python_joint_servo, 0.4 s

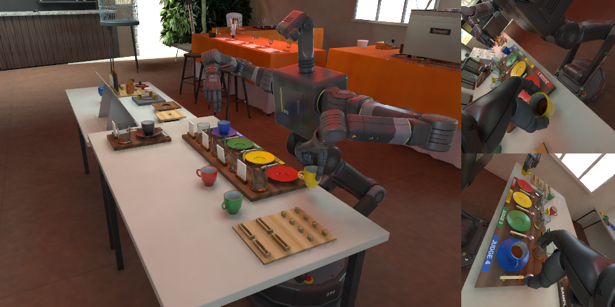R joints 112 97 -82 131 123 -76 -33, 300 -296 154, 0 0 -100, 36 93 0, 74, tips 14 2 124, 24 91 125, 6 92 126, -10 41 66, -21 39 59. L joints 96 102 -81 128 129 -84 -75, 251 332 93, 0 0 -100, 20 98 0, 50, tips 15 -14 124, 24 -79 126, 6 -79 125, -10 -41 57, -22 -42 51. Torso joints 188. Base. Camera 976 1143 622, -42 -81 -40, -89 46 1
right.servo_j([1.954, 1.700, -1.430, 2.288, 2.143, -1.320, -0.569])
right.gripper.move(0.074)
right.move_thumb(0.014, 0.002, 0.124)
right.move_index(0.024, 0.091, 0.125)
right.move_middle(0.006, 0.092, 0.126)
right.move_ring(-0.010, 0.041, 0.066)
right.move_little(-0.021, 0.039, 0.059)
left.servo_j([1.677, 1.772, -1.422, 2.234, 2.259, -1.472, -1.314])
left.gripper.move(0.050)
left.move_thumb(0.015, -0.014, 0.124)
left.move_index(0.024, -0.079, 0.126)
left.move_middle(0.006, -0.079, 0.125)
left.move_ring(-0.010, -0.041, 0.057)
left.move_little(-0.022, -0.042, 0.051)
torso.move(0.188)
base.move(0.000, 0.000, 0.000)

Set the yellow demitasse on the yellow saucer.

right.move_thumb(0.015, 0.002, 0.124)
left.servo_j([1.677, 1.483, -1.360, 2.294, 2.288, -1.488, -1.256])
left.gripper.move(0.036)
left.move_thumb(0.016, -0.025, 0.123)
left.move_index(0.023, -0.074, 0.125)
left.move_middle(0.006, -0.073, 0.124)
left.move_ring(-0.011, -0.042, 0.056)
